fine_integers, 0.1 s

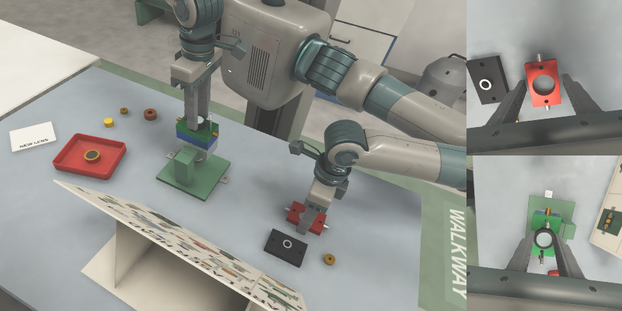R 420 96 1031, -1 0 -100, 96 29 0, 39. L 336 406 864, 0 0 -100, -96 -29 0, 72. Camera 791 497 1495, -54 -41 -73, -68 73 9
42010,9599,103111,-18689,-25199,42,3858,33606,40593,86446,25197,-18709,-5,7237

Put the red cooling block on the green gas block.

42033,9604,103141,-18695,-25196,43,2864,33605,40656,86432,25186,-18701,-10,3237
